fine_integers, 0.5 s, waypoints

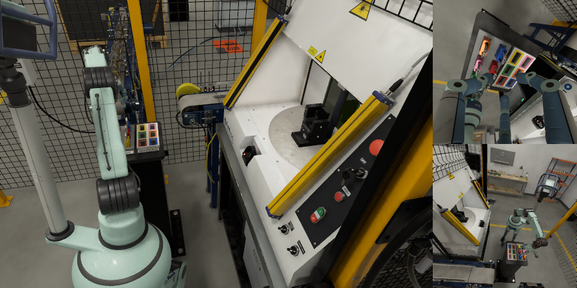R 503 257 178, 0 -28 -96, 35 -90 27, 47, tips 0 -32 147, 27 15 146, -28 16 147. Base. Camera -564 -414 929, 75 14 -64, 20 -98 2
50325,25701,17838,28110,5051,-674,4738,0,-3175,14676,2742,1547,14641,-2755,1595,14653,0,0,0

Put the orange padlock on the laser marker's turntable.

49530,31871,15804,26688,5461,1106,4789,0,-3181,14674,2808,1592,14632,-2754,1636,14647,-5,18,-1
